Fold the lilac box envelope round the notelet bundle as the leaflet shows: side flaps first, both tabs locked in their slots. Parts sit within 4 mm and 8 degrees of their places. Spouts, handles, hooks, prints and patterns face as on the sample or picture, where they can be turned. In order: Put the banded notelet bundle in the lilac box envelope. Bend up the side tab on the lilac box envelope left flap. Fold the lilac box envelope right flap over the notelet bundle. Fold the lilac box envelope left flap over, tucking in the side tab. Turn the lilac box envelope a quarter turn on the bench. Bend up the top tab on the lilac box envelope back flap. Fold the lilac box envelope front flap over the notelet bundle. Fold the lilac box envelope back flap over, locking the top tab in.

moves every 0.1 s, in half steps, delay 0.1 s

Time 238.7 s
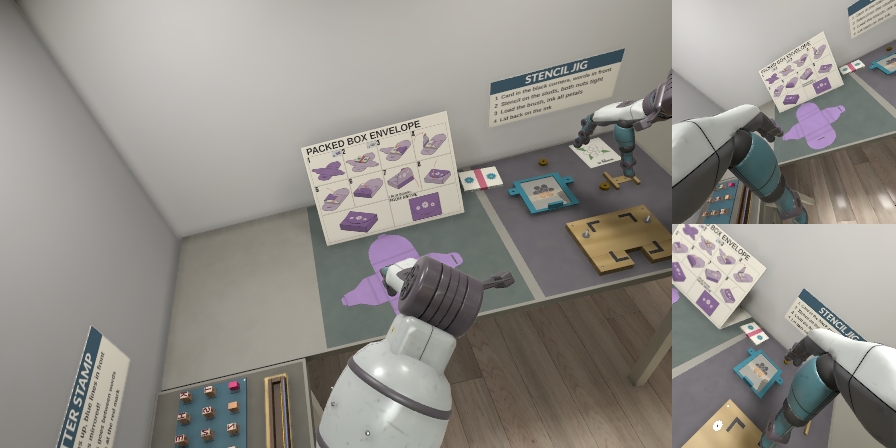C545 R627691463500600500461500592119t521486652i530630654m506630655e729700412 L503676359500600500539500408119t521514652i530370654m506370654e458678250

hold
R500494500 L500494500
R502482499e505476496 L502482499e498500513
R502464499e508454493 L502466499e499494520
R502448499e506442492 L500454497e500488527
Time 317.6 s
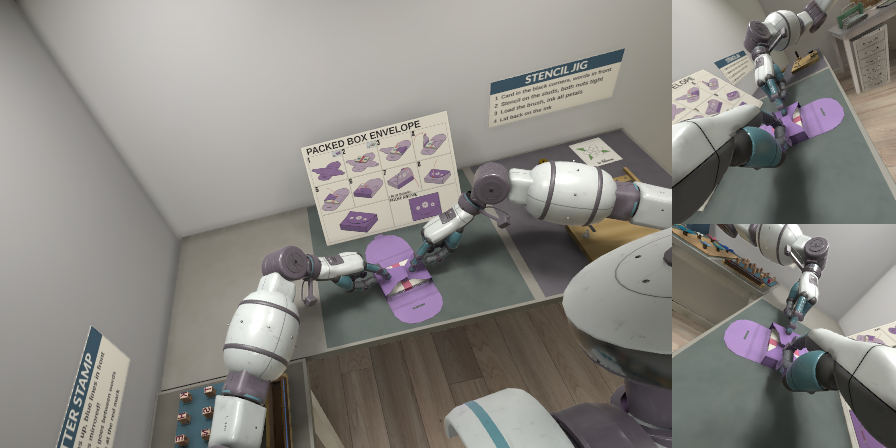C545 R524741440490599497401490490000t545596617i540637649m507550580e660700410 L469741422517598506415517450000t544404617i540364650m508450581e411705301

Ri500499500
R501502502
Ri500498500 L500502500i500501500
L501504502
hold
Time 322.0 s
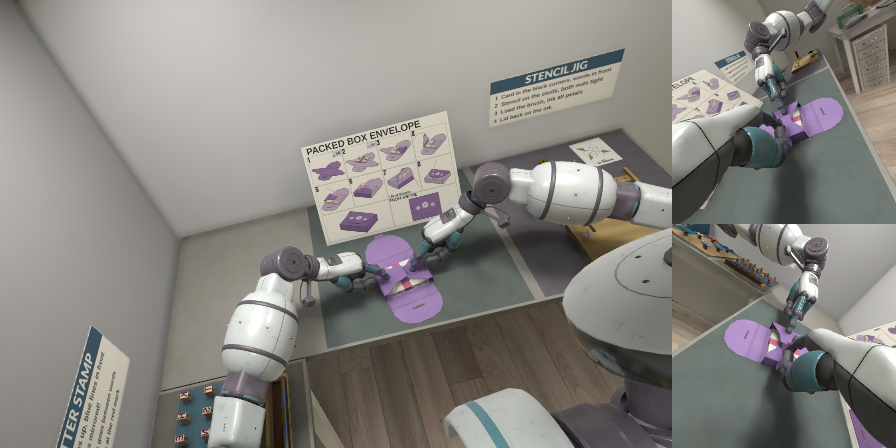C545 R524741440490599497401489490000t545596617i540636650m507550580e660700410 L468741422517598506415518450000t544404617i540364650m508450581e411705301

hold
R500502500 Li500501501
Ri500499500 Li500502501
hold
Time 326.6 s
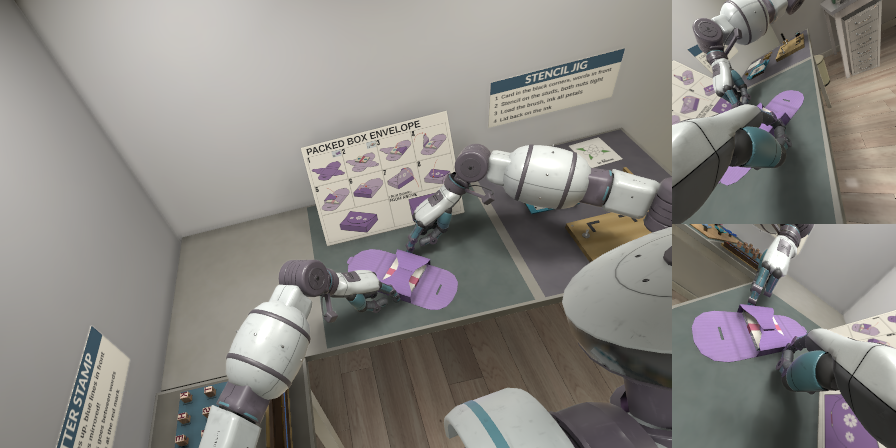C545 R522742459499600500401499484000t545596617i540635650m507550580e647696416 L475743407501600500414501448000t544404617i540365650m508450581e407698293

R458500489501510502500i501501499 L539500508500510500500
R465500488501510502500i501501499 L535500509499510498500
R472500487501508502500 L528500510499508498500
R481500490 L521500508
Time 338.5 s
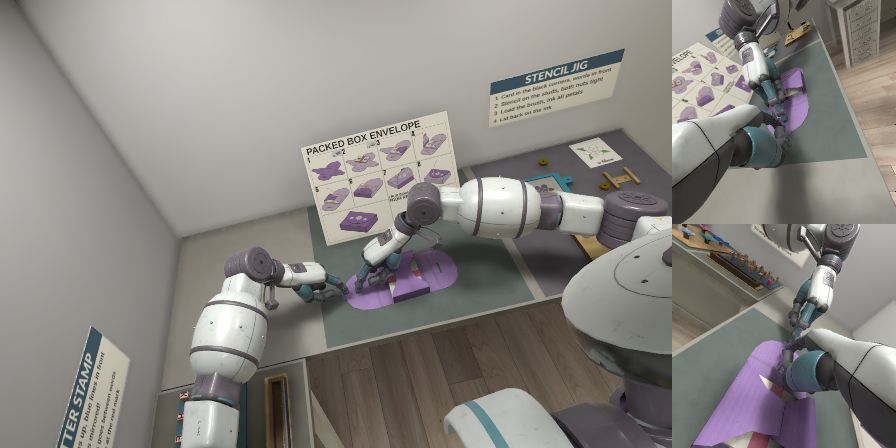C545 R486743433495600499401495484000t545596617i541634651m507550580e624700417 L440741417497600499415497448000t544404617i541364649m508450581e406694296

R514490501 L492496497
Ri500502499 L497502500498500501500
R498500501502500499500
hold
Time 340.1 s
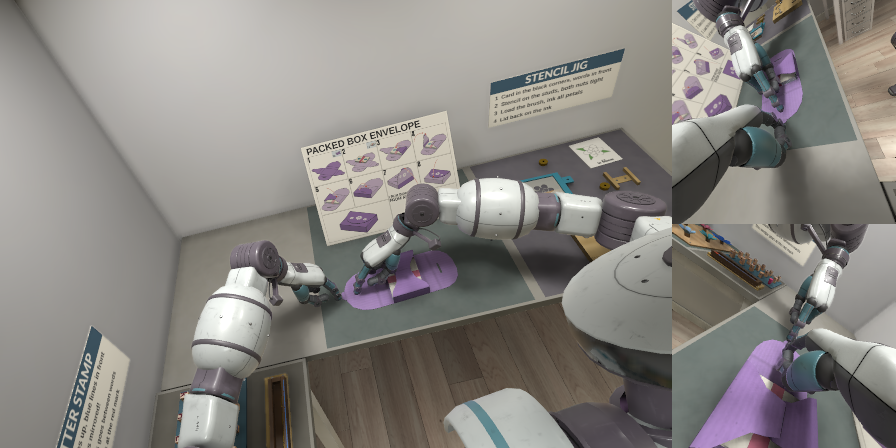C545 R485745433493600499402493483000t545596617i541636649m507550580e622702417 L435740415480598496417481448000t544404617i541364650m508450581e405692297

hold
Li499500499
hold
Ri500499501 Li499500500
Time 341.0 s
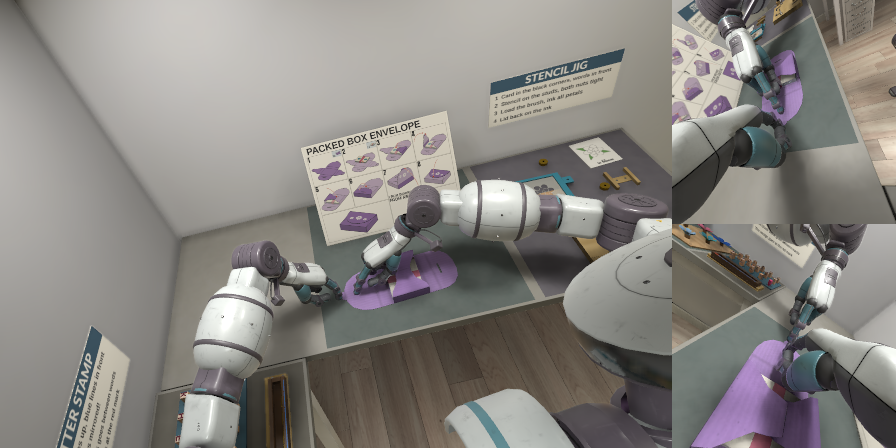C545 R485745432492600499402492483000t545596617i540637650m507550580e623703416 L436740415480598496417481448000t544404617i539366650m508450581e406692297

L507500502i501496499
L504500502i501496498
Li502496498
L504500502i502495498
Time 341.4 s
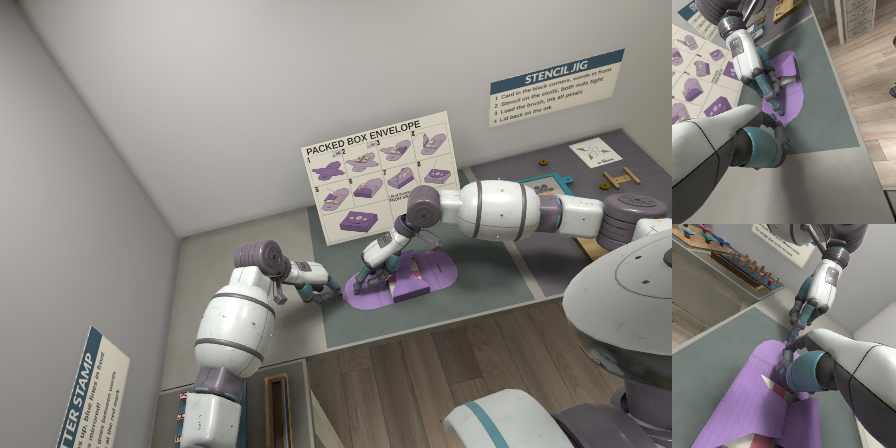C545 R485745432492600499402492483000t545596617i540636649m507550580e623703416 L437740415480598496417481448000t544404617i539369652m508450581e406692298

Li502492497
Ri500498501 Li503491497
Li503491496
Li503490496
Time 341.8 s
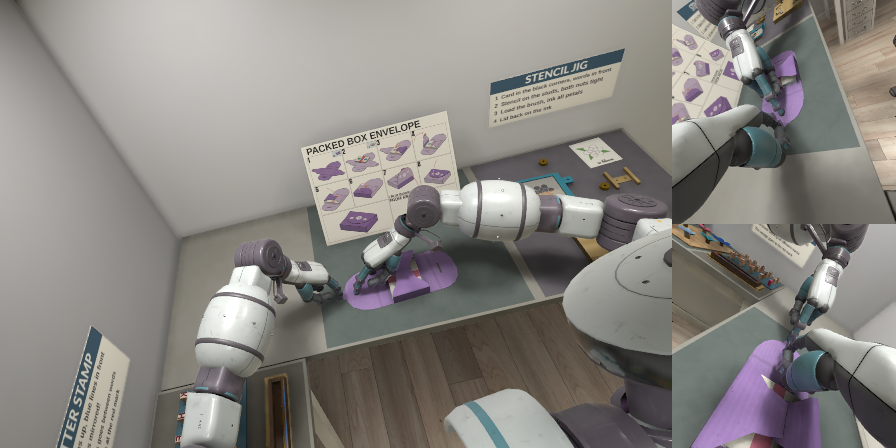C545 R485745432492600499402492483000t545596617i540636649m507550580e623703416 L437740415480598496417481448000t544404617i539368651m508450581e406692298

Li503490496
Li503490496
L507498502i503489496
L507494502i503489495
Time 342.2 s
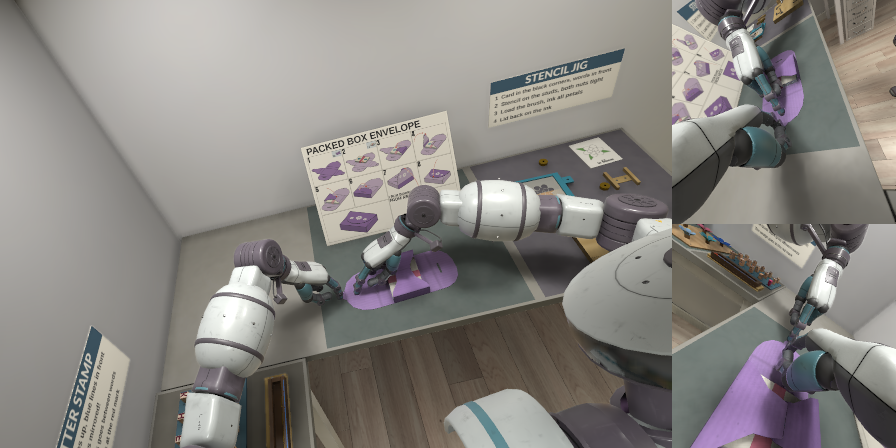C545 R485745432492600499402492483000t545596617i540636650m507550580e623703416 L437740415480598496417481448000t544404617i539367651m508450581e406692298

L507490502500500497500i503489495
L501494502502500496500i503490495
Ri500499500 L486502499502500493500
L476512497502500487500i499504502
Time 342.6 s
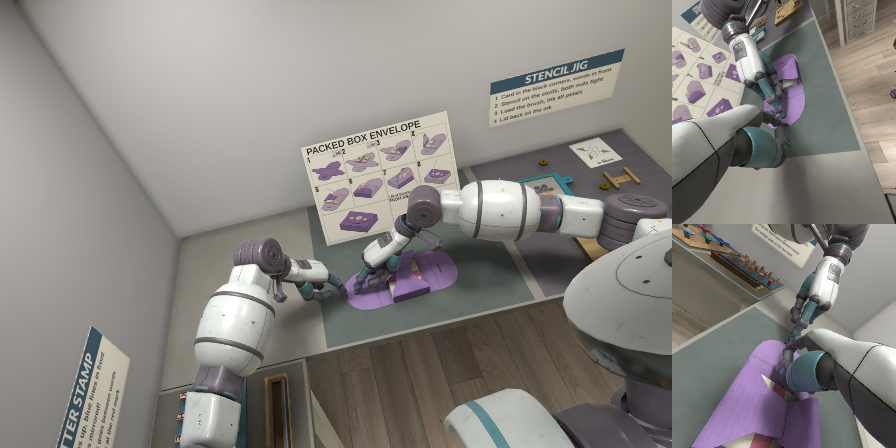C545 R485745432492600499402491483000t545596617i540636649m507550580e623703416 L438738416481598496417482448000t544404617i542356646m508450581e406692298

L478524496502500485500i498508504
Ri500498501 L487528498502500485500i497508504
L500524500502500490500
L507512502502500493500
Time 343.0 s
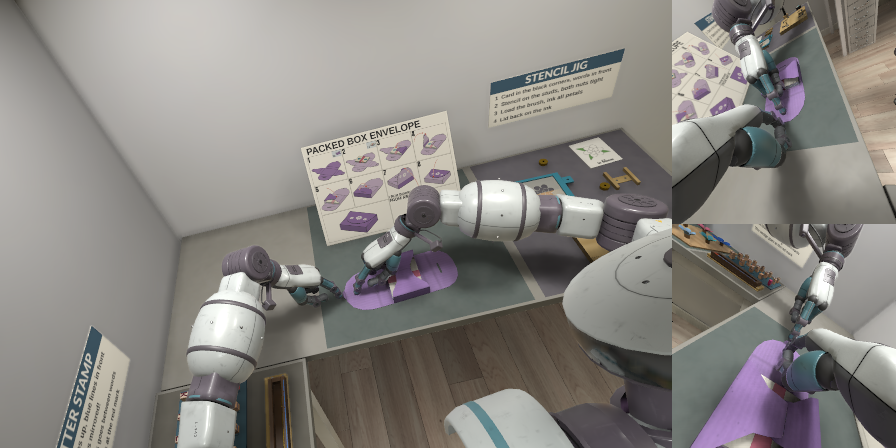C545 R485745432492600499402492483000t545596617i540636649m507550580e623703416 L435742415490600498415491447000t544404617i541362649m508450581e406693295

L507504502502500490500
L504502502502500487500
L505502503502500487500
L511504504502500490500
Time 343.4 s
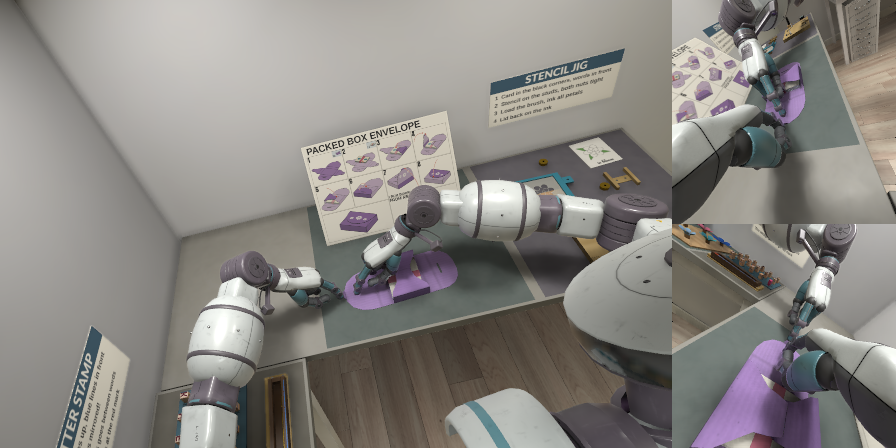C545 R485745432492600499402492483000t545596617i540637649m507550580e623703416 L436743415497600499415497447000t544404617i540364650m508450581e406695294

Ri500498501 L521508506502500490500e503504500
L525510504502500490500
L517512504i501498499
L510514502
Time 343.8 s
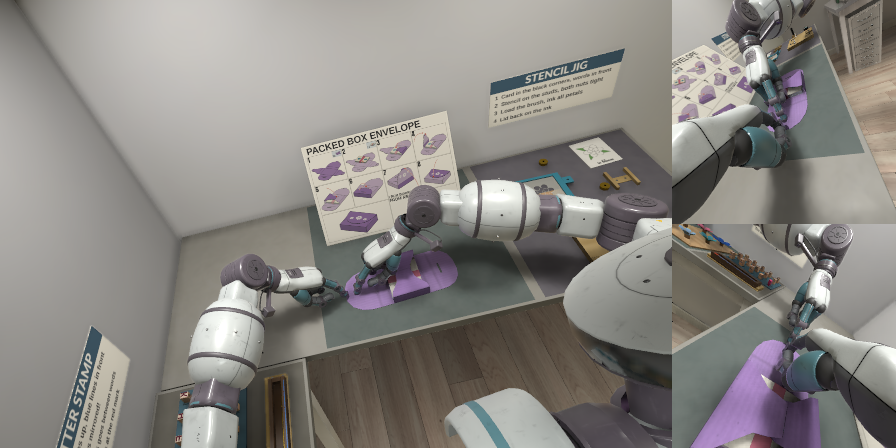C545 R485745432492600499402492483000t545596617i540636650m507550580e623703416 L440744416504600501415504447000t544404617i539365650m508450581e407696294

L501510502
L500504500
L500496500500500503500
R500504500 L501486502498500507500
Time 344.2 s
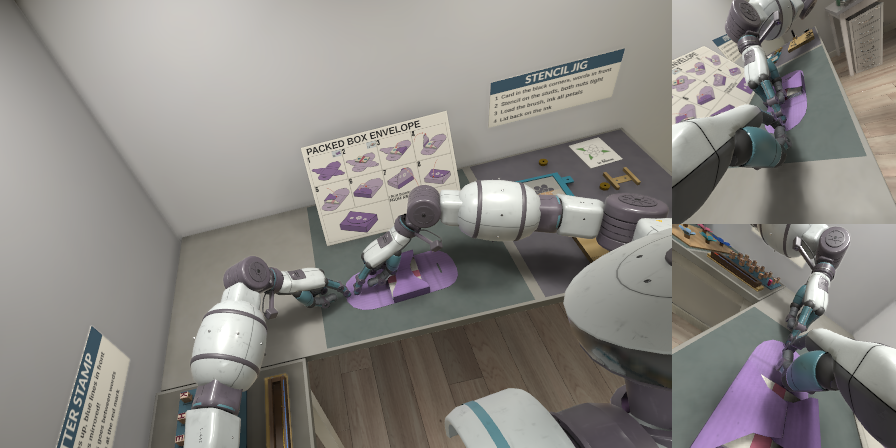C545 R485745432492600499402492483000t545596617i540636650m507550580e623703416 L441746416506600501415506447000t544404617i540364649m508450581e407697294

R500494500i499498501 L498476501498500510500
R504484502500500494500 L494470500496500514500
R518472505502500487500 L486476496496500517500
R531466508504500483500i500501500 L480482496496502517500
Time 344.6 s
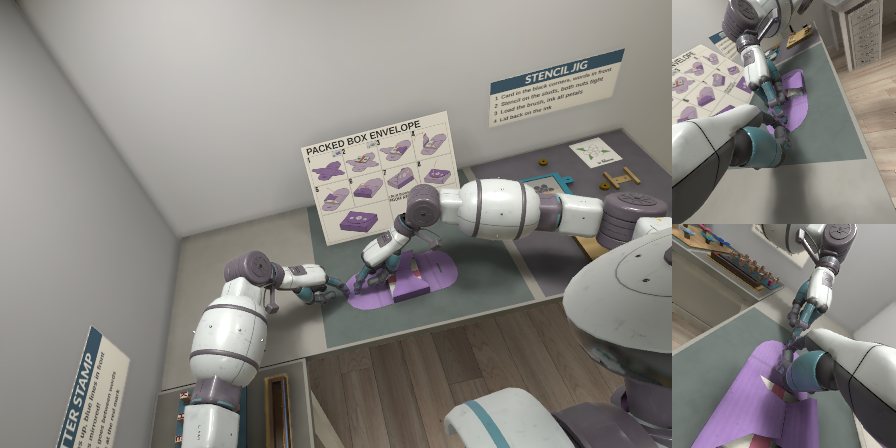C545 R485744432493600499402493483000t545596617i540635650m507550580e623702416 L441742416500600500415500447000t544404617i540364649m508450581e406695295

R527474506504500486500 L483492496
R513488502i501501499 L492496499498500504500
hold
hold
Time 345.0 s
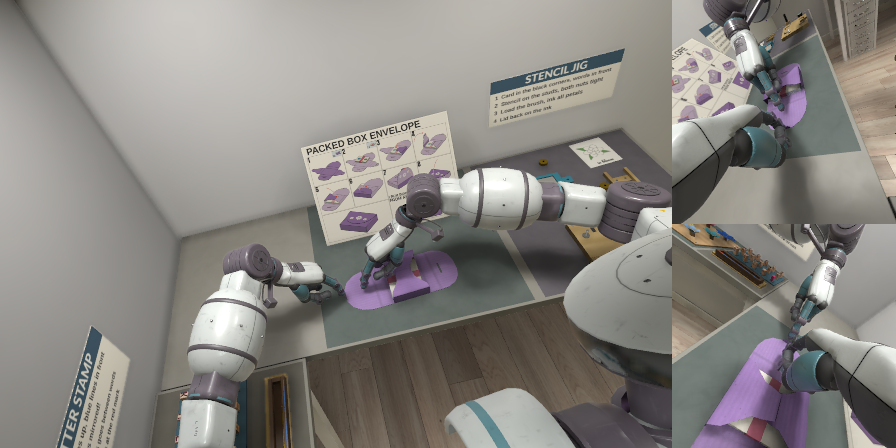C545 R490739434501600501401501483000t545596617i540636650m507550580e624696419 L437739415492600498415492448000t544404617i540364649m508450581e406693296

hold
hold
hold
R539500508502500493500e528484505 L499504498500500506500
R571502514502500487500e551478506 L497508500499500511500
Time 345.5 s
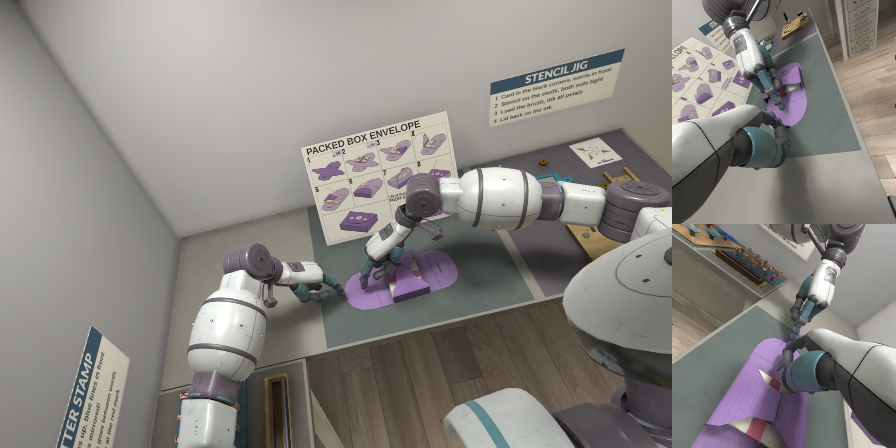C545 R490739434502600501401502483000t545596617i540636649m507550580e624696419 L437739416492600498415492448000t544404617i540364649m508450581e406692296

R564510515 L500510500498500510500
R528520505 L503512500
R504526502 L501512502
R496522501 L501510502
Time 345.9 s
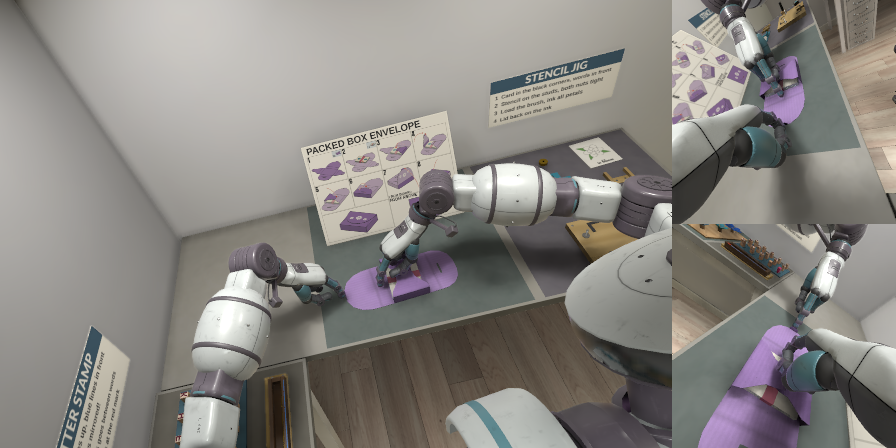C545 R501742436506600502402507483000t545596617i540636649m507550580e631694419 L437741415486599497416487448000t544404617i540364649m508450581e406693296

L506504500
R500512500i499501500 L510502502
R500512500 L511504504
Ri499501500 L512502505
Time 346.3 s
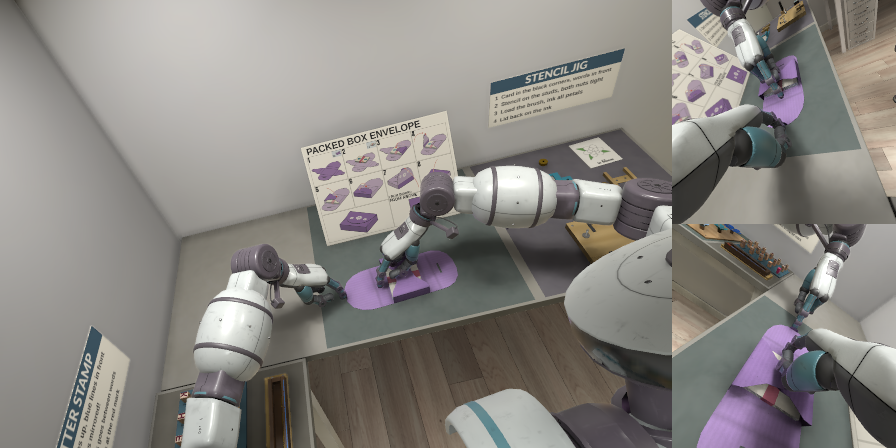C545 R501743436505600501402505483000t545596617i540635650m507550580e631696418 L438742416486599497416487448000t544404617i540365650m508450581e406693297

L510502502
Ri499502500 L507500502
hold
Li502494498
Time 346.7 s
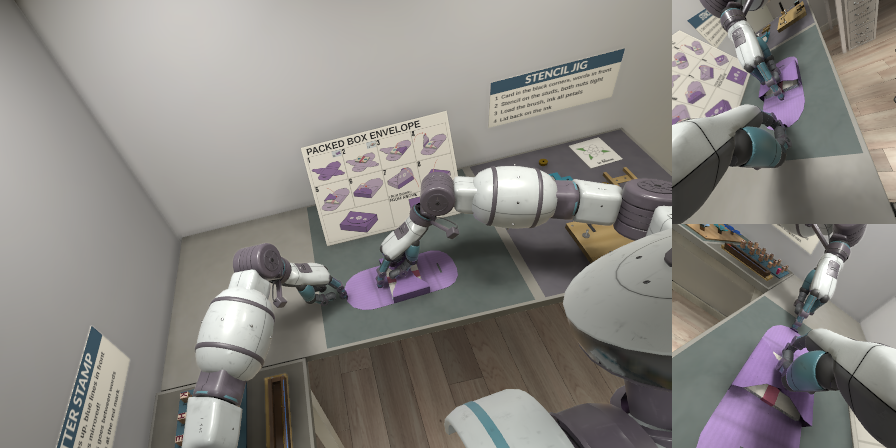C545 R500743436504600501402504483000t545596617i540635650m507550580e632696418 L440741416486599497416487447000t544404617i539369651m508450581e406694297

Li502492497
Ri500503499
Li503491497
Ri500504498 Li503490496
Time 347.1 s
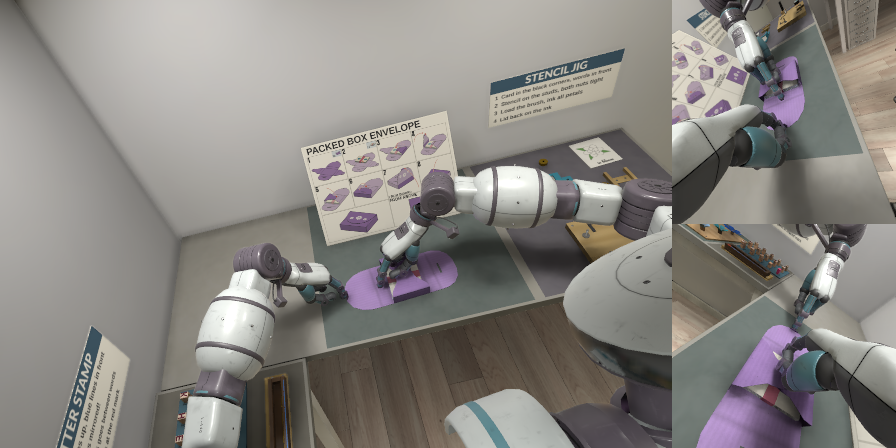C545 R500743436504600501402504483000t545596617i540635650m507550580e632696418 L440741416486599497416487447000t544404617i539369651m508450581e406694297

Li503489496
Li503488495
L501500502500500494500
L500500503502500487500i504487495
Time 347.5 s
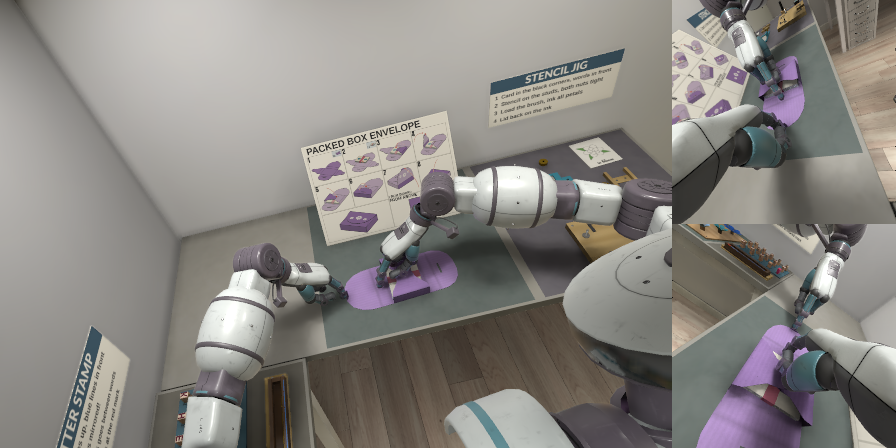C545 R500743436505600501402505483000t545596617i540636649m507550580e632696418 L439741416486599497416487447000t544404617i539368651m508450581e406694297

L498500501504500480500
Ri499502499 L497500500506500473500i503486494e500506482
L501500502506500465500i503487494
L504498502508502461500i503487494
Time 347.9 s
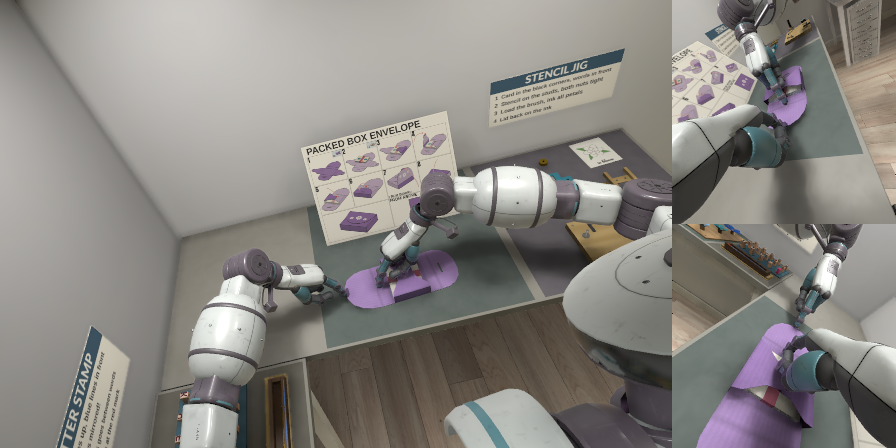C545 R500743436505600501402505483000t545596617i540637649m507550580e632696418 L439741416500600500415500447000t544404617i541365650m508450581e406694295

L511500504508502458500
L515502505508500461500i502488494e508524491
L525498507506500465500i501491495
Ri500501500 L525488507506500471500i500495497
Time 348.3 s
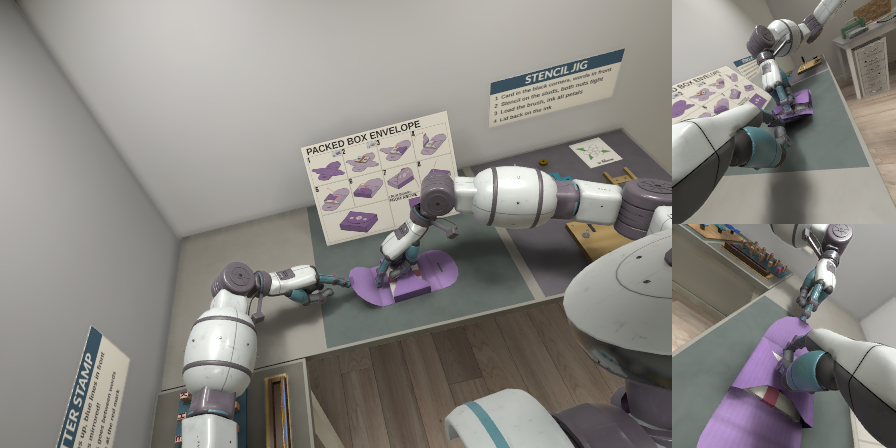C545 R501743436505600501402505483000t545596617i540638649m507550580e632696418 L442741416527596506419526448000t544404617i543354645m508450581e407699292

L527486506506500479500
Ri500500501 L521490506502500487500i500499500
Ri500499501 L514494504i499501501
L505498503500500497500i499504502
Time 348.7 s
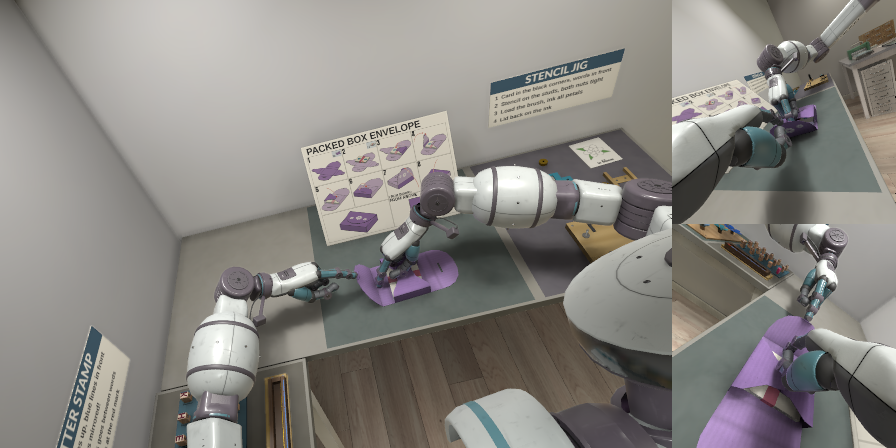C545 R501743436505600501402505483000t545596617i540637650m507550580e632696418 L448738417539592508423538449000t544404617i542351644m508450581e409702292

Ri500501500 Li499506503
Li498510505
Ri500501499 Li499509504
Ri500502499
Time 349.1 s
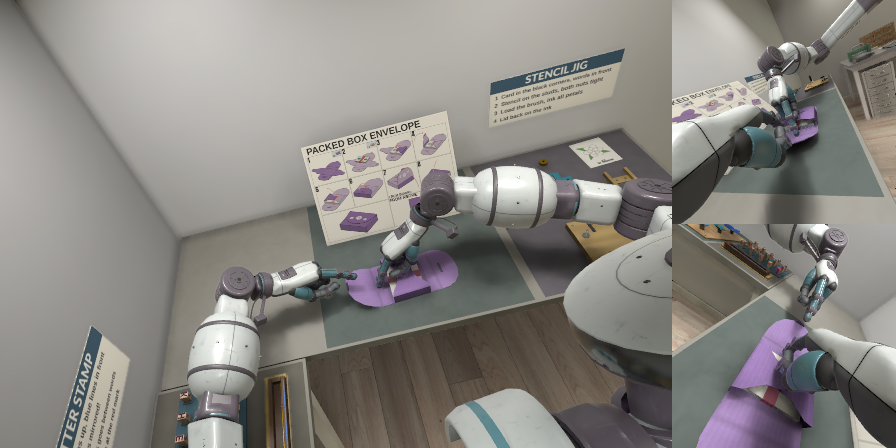C545 R500743436505600501402505483000t545596617i540637650m507550580e632696418 L448737418540591508423538449000t544404617i541360648m508450581e409703292

hold
Ri500499500
Ri500500499
R497508500i500499500 L497490500500500503500
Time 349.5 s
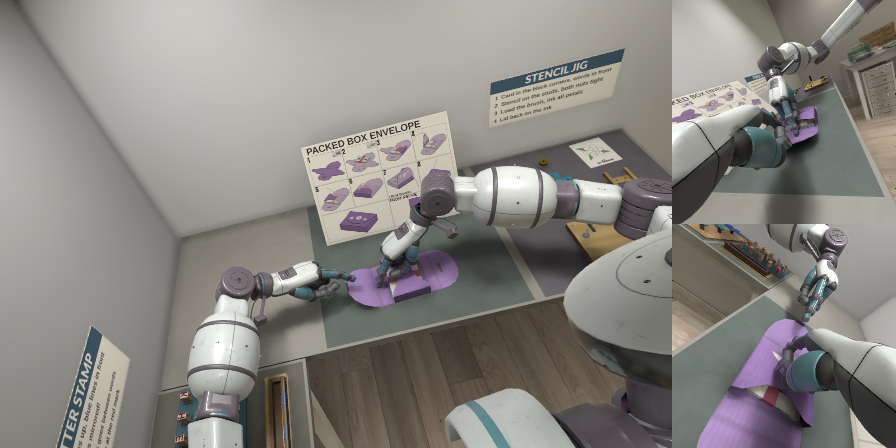C545 R500743436505600501402505483000t545596617i540638649m507550580e632696418 L448737418540591508423538449000t544404617i540364650m508450581e409703292

R498504501i499498500 L494474500498498507500
R500498500i499498501 L494470500498498507500
R500490500 L497480500498500507500
R500474500i499497501 L508486501498500510500
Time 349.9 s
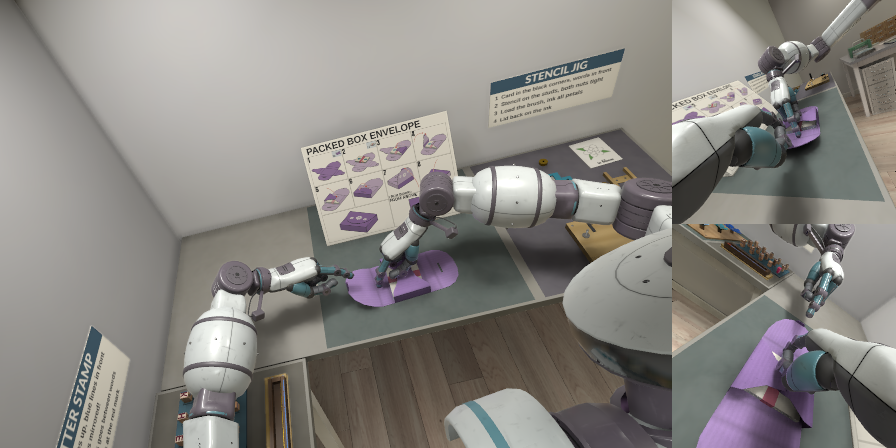C545 R500742436506600501402506483000t545596617i540637649m507550580e631696418 L447733417536593508422535448000t544404617i540364650m508450581e408700292

R498458501i500499501 L517482504498500513500
R511450504501500502500 L539482508496500520500
R529456506498500504500i501501500e532480503 L563488514494500527500
R559468512497500505500e561486497 L585492521492500531500e503486546
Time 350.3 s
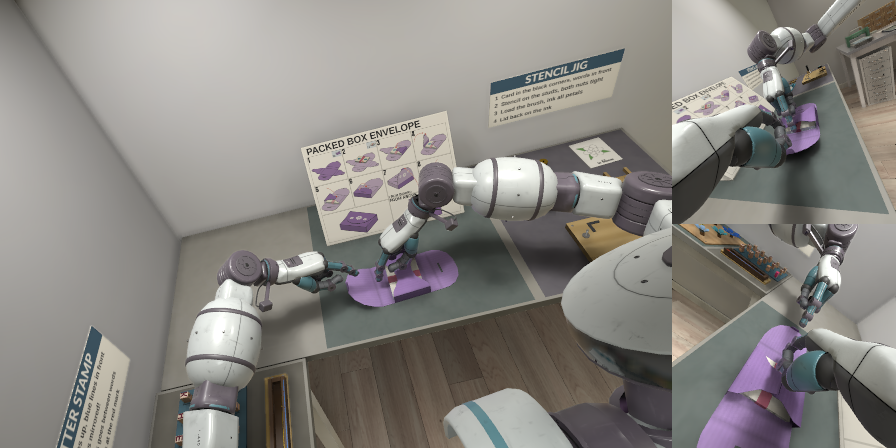C545 R501734436506600502402506483000t545596617i540636650m507550580e631692420 L452730418526596506419525448000t544404617i540364650m508450581e407698294

R584478520498500504500 L596496525494500532500
R599486522500500500500 L603498526495500531500
R604492521500500494500 L603500524495500528500
R604492521501500489500e576478486 L602498522496500522500
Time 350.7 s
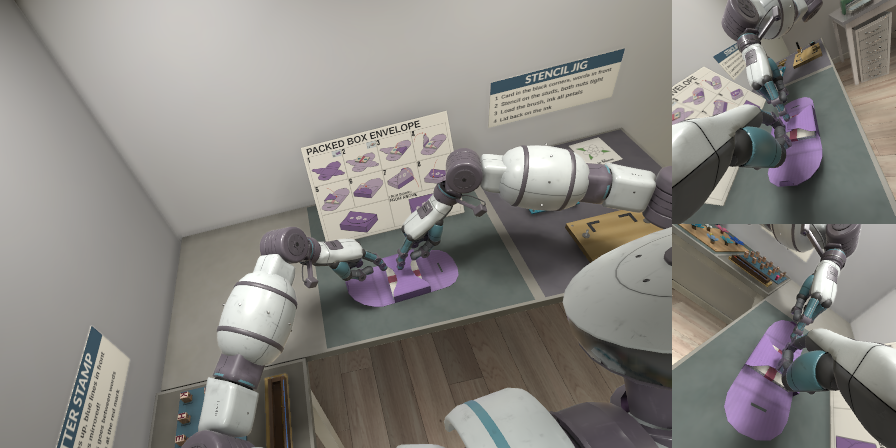C545 R518730440504600502402504483000t545596617i540636650m507550580e646690418 L470730423504600501415504447000t544404617i540364650m508450581e409696305

R606492521502500487500e573472486 L599500522496500514500
R605492522502500487500e571472483 L595504520497500508500
R604494521502500487500e566476482 L585510518500500506500
R591504519502500487500 L566522514
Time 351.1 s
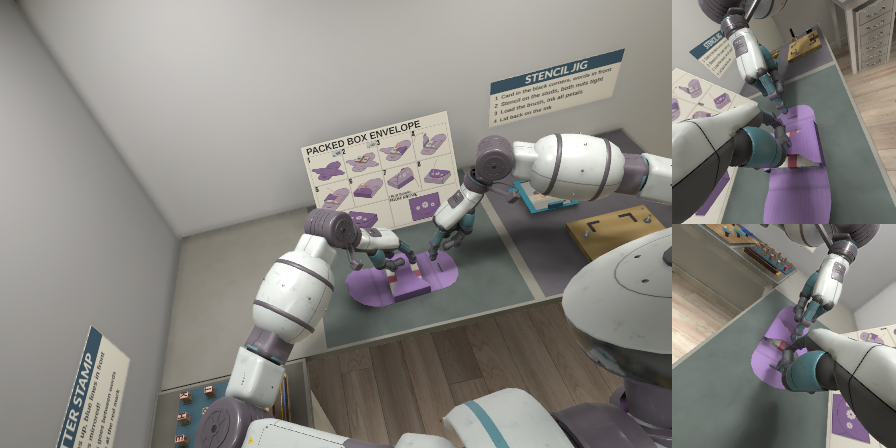C545 R540729444512599503402512483000t545596617i540636650m507550580e661686414 L489730427494600498416494447000t544404617i540364650m508450581e415699320

R574522515502500487500 L542538508
R550538509501500489500 L517550504500500500500
R531548508501500492500 L504554502
R515544505 L500546500
